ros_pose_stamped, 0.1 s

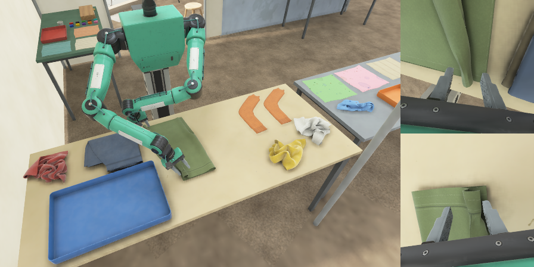R 712 -66 828, 25 44 -86, 12 -90 -42, 50. L 312 -192 828, -17 27 -95, -6 -96 -27, 45. Base. Camera 1457 -233 1870, -66 23 -72, 36 93 -2
right_pose: {position: {x: 0.7120, y: -0.0662, z: 0.8284}, orientation: {x: -0.965, y: -0.029, z: -0.136, w: 0.224}}
right_gripper: {position: 0.0497}
left_pose: {position: {x: 0.3116, y: -0.1923, z: 0.8281}, orientation: {x: -0.986, y: 0.016, z: 0.090, w: 0.137}}
left_gripper: {position: 0.0446}
base: {forward: 0.0000, left: 0.0000, turn_left: 0.000}

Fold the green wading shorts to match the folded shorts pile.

right_pose: {position: {x: 0.7096, y: -0.0833, z: 0.8541}, orientation: {x: -0.975, y: -0.025, z: -0.136, w: 0.175}}
left_pose: {position: {x: 0.3150, y: -0.1994, z: 0.8544}, orientation: {x: -0.992, y: 0.011, z: 0.088, w: 0.092}}
base: {forward: 0.0000, left: -0.0001, turn_left: 0.000}
